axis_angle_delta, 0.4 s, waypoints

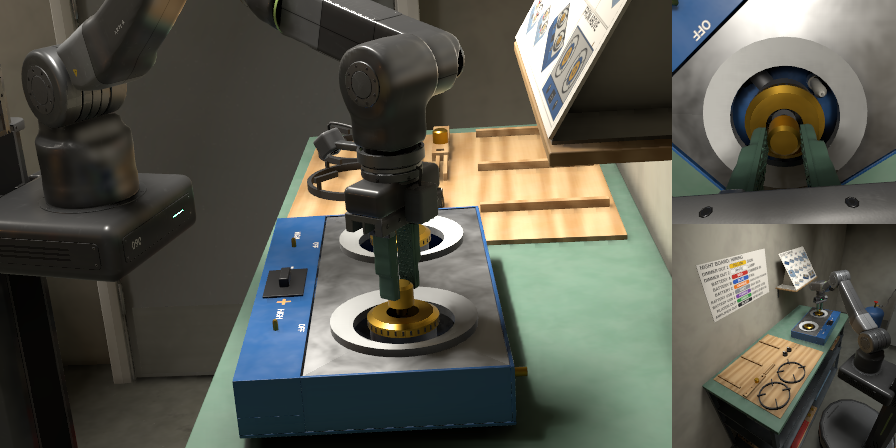R 674 -349 945, 0 0 -100, 29 96 0, 27. Base. Camera 1037 -1394 1416, -36 87 -34, 93 35 -8

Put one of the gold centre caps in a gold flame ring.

position: 0.0 0.0 -0.3; rotation: -0.05 -0.17 -0.98 0.5; gripper: 0.0
base: 0.0 0.0 0.0
